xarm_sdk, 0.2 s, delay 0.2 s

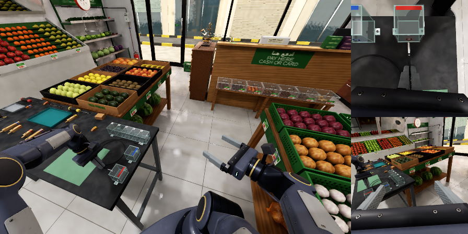R 220 -316 262, 97 20 -15, 20 -98 -6, 110. L 515 130 44, -29 -22 -93, -60 80 0, 2. Base. Camera 46 -42 647, 66 -37 -65, -49 -87 0
right.set_servo_cartesian([220.4, -316.3, 262.3, -160.1, -80.6, -8.2])
right.set_gripper_position(850)
left.set_servo_cartesian([515.1, 129.9, 44.2, -179.9, -20.9, -143.2])
left.set_gripper_position(17)
base.move(0.0, 0.0, 0.0)

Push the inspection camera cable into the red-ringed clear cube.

right.set_servo_cartesian([220.3, -316.3, 262.3, -160.1, -80.7, -8.3])
left.set_servo_cartesian([509.4, 126.1, 43.5, -179.9, -20.9, -143.2])
left.set_gripper_position(1)
base.move(0.1, 0.0, 0.0)
